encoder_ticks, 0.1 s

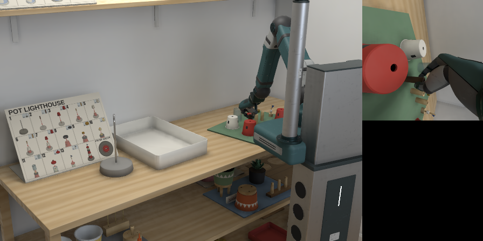R joints 9 42 118 -28 -48, 617 -103 62, 26 -49 -83, 89 46 0, 5, tips 15 32 124, 16 60 125, 6 44 67. Torso joints 610. Base. Camera -1275 1140 833, 86 -39 -33, -41 -91 0
2149,2523,3386,1729,1500,5,15,32,124,16,60,125,6,44,67,610,0,0,2048

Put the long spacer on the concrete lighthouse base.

2151,2512,3390,1736,1499,0,16,41,122,18,51,123,6,44,66,610,0,0,2048
